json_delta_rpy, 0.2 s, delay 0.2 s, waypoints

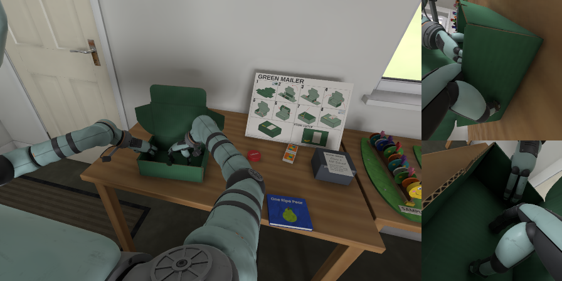R 607 -6 774, 0 1 -100, 6 100 1, 58, tips 12 3 104, 16 73 105, 4 74 104. L 606 127 786, 53 5 -84, -20 98 -7, 4, tips 9 -35 101, 20 -50 103, 4 -52 104. Base. Camera 42 -263 1323, 79 19 -58, 26 -97 3

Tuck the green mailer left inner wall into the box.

{"right": {"position": {"x": 1.4, "y": -1.1, "z": -13.2}, "rotation": {"roll": -0.1, "pitch": 0.4, "yaw": 0.3}, "grip": 0.70, "thumb": {"thumb_x": 1.0, "thumb_y": 2.3, "thumb_z": 0.4}, "index": {"index_x": 0.9, "index_y": 1.1, "index_z": 0.4}, "middle": {"middle_x": 0.3, "middle_y": 0.8, "middle_z": 0.4}}, "left": {"position": {"x": 2.8, "y": 1.0, "z": -17.9}, "rotation": {"roll": 0.4, "pitch": 0.1, "yaw": -0.3}, "grip": 0.07, "thumb": {"thumb_x": 1.0, "thumb_y": 0.1, "thumb_z": 0.0}, "index": {"index_x": -0.4, "index_y": -2.8, "index_z": 0.5}, "middle": {"middle_x": 0.0, "middle_y": -1.5, "middle_z": 1.0}}, "base": {"forward": -0.1, "left": 0.7, "turn_left": 0.0}}
